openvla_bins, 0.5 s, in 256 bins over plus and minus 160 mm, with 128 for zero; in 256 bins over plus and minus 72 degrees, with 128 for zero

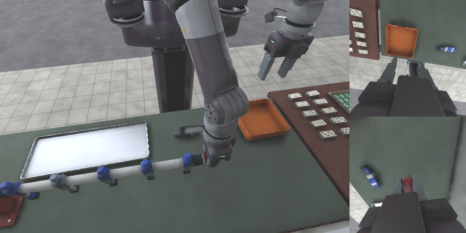R 101 120 497, 2 63 78, 16 76 -63, 27. L 301 -133 530, 2 63 78, -99 14 -9, 56. Base. Camera 1390, -2 -63 -78

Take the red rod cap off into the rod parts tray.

141 127 128 128 128 128 0 128 128 128 128 128 128 152 128 128 128
